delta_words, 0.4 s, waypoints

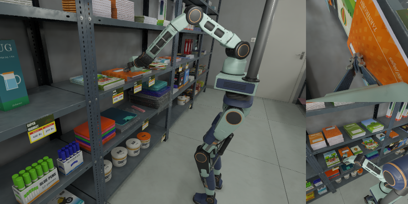R -190 263 1256, -55 42 72, 24 91 -34, 0. Base. Camera 1263, 2 38 93, 100 -5 0

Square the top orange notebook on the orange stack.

R right 60 up 20 near 30 tipaway 2 ccw 6 tipleft 1 open 24 B500500500
